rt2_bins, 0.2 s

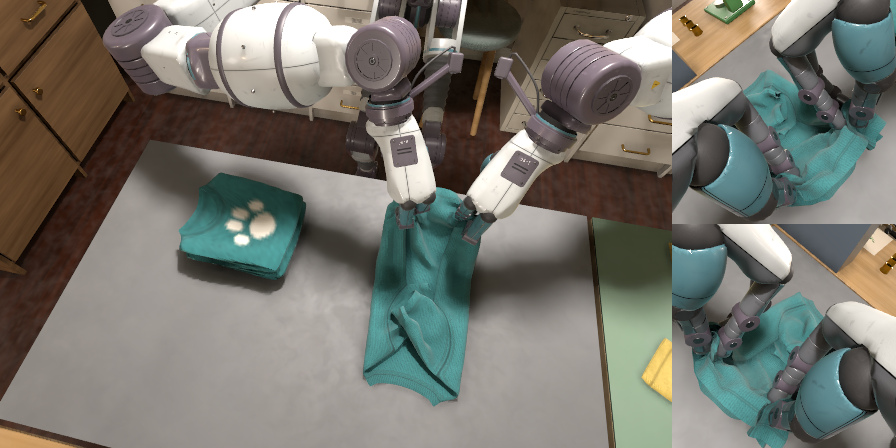R 668 33 106, -14 8 -99, 94 32 -11, 0, tips 21 46 154, 31 65 155, 6 67 154. L 665 132 105, -15 -9 -98, -93 36 11, 2, tips 19 -47 153, 30 -64 155, 6 -74 152. Base. Camera 1061 -13 694, -49 -10 -87, -19 98 0

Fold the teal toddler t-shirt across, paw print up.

0 138 128 135 128 133 128 255 128 128 128 128 128 128 128 128 128 139 128 134 128 133 128 255 128 128 128 128 128 128 128 128 128 128 128 128
